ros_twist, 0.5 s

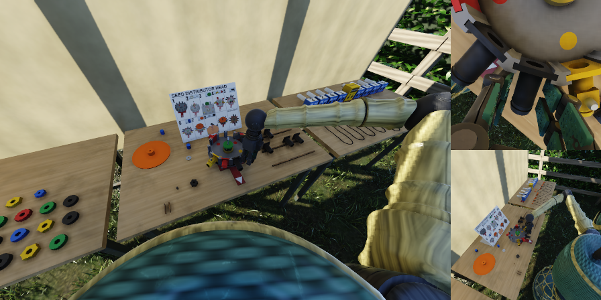R 599 -156 903, 0 0 -100, 74 -67 0, 40. Base. Head -4 48. Camera 129 -6 1492, 67 -4 -74, -6 -100 0

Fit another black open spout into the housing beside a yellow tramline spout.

twist: {linear: {x: 0.007, y: -0.009, z: 0.094}, angular: {x: 0.00, y: 0.00, z: -0.03}}
gripper: {position: 0.050}
cmd_vel: {linear: {x: 0.000, y: 0.000}, angular: {z: 0.000}}
head: {pan: 0.00, tilt: 0.00}
